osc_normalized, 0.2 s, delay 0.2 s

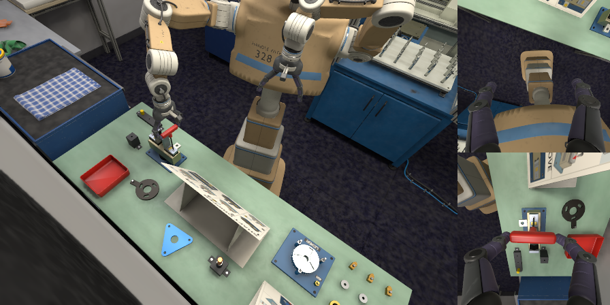R 457 -333 247, -1 0 -100, 92 -40 -1, 73, tips 0 -47 146, 0 43 147. L 281 38 416, 0 0 -100, 0 -100 0, 126, tips 0 75 146, 0 -74 147. Base. Camera 989 41 1004, -56 -13 -82, -31 95 6

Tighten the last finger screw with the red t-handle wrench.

[-0.002, 0.001, 0.000, -0.001, -0.006, 0.177, 0.08, 0.000, 0.000, 0.000, 0.000, 0.000, 0.000, 0.000, 0.000, 0.000, 0.000, 0.000, 0.000, -1.00, 0.000, 0.000, 0.000, 0.000, 0.000, 0.000, 0.000, 0.000, 0.000]
